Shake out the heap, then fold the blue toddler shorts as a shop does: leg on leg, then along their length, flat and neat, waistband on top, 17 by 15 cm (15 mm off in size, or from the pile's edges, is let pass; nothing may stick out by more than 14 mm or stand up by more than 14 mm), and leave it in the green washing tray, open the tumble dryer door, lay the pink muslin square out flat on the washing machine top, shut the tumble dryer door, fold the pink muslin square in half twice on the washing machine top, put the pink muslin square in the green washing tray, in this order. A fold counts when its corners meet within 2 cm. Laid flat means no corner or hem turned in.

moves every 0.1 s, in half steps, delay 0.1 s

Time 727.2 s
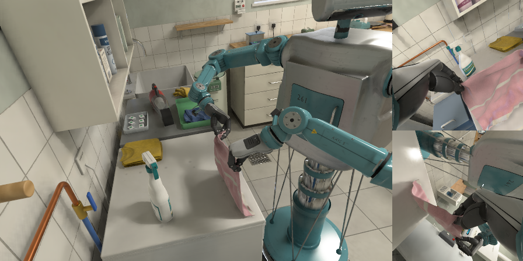C532 R505633441486545412598520495000t508544622i521542622m505553628e518590545 L514624388483596524598513517000t516454625i522446627m504457623e602594334

R457540492502504502500 L455538492500500498500
R457540494502504502500 L457540492500500498500
R457540494504506501500 L457540492500500498500
R457540492 L457540492500500498500
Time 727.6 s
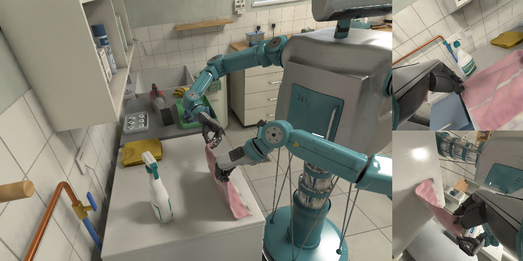C532 R496641439483547413597521493000t508544622i521542622m505553628e516595539 L505632386485596524598511517000t516454625i522446627m504457623e597597338

R457540492504504501500 L457542492
R457540494503504504500 L457542492e477506521
R463536493503504504500 L461538493
R469532494 L467530494
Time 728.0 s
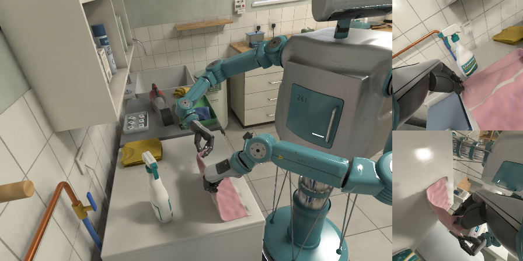C532 R487650438481548414597523491000t507544622i521541622m505553628e514599533 L496640384486596524598510517000t516454625i522446627m504457623e592599343

R475524495502502500500 L477526497
R483516496502502500500 L483518496
R492508497 L492510499
R496502501
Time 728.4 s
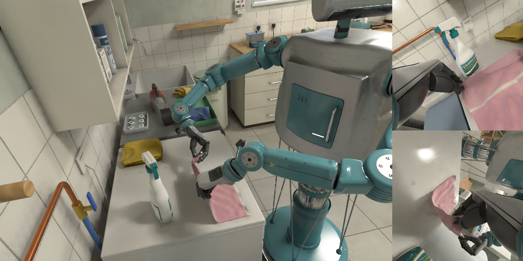C532 R483653437480549415597523490000t507544622i521541622m505553628e513601529 L492645384486596524598510517000t516454625i522446627m504457623e589600346

hold
hold
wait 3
R504502501500500502500 L504500499500500502500
R506504501501500504500 L508504501499500504500
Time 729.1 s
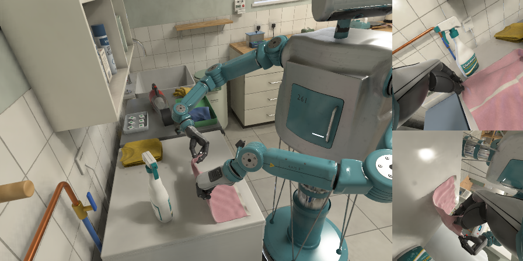C532 R483653437479549415597524490000t507544622i521541622m505553628e513601529 L492645384485596524598511517000t516454625i522446627m504457623e590600346

R510506501501502506500 L514508500499500508500
R512506502501502508500 L519512504498500512500
R517510504503500510500 L525518505498500516500
R519512504504500512500 L529522504498500516500
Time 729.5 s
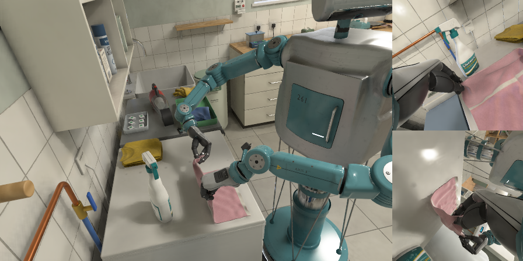C532 R486655437476548416595529490000t507545622i521541622m505553628e514601532 L496647384477595522597519517000t516454625i522446627m504457623e595605344

R521514503502502512500 L531522504498500518500
R521514503500502514500 L531522504496500519500
R519514506500500514500 L531526504496500519500
R521514503502500512500 L531528504496500517500
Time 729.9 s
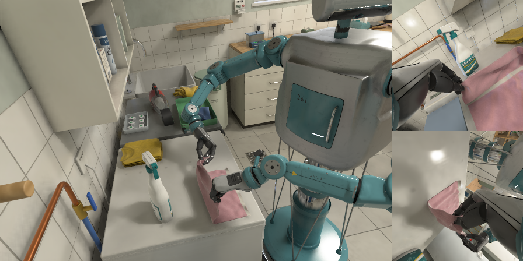C532 R490658438471546416592539489000t507545622i521541622m505553628e516600536 L502652385465591520593532516000t516454625i522446627m504458623e605613343

R521516503502502512500 L531530506498500516500
R521516503500502512500 L531530504498500516500
R521516503500502512500 L531530504496500517500
R519516504502502512500 L531528504496500517500
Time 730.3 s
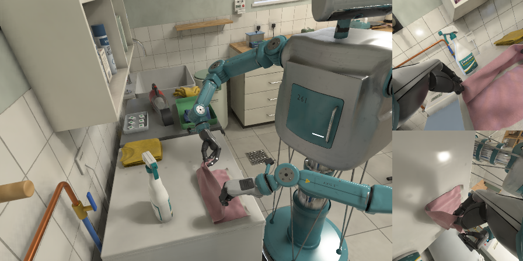C532 R494661439466544417588547488000t507545622i521541622m505553628e518600539 L508658386454587518589543516000t516454625i522446627m504458623e615621345

R521516505502502512500 L529530504498500516500e549536518
R521518505501500510500 L529532504498500514500
R519516504501500510500 L527528504498500512500
R517514504501502510500 L523524503498500512500i496528487
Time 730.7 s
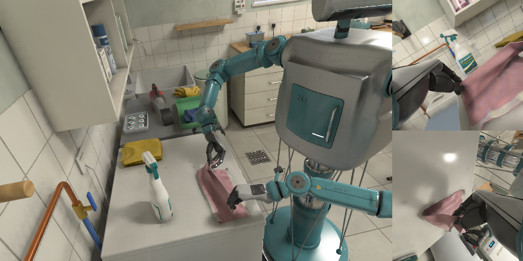C532 R498664440462542418584554488000t507545622i520541622m505553628e519600541 L514663387446582517584553515000t517454625i522445627m505459622e625629349

R515510504501502508500 L516518502499500510500
R510508503 L512514500499500506500
R504504499500500502500 L506508501
R502502500
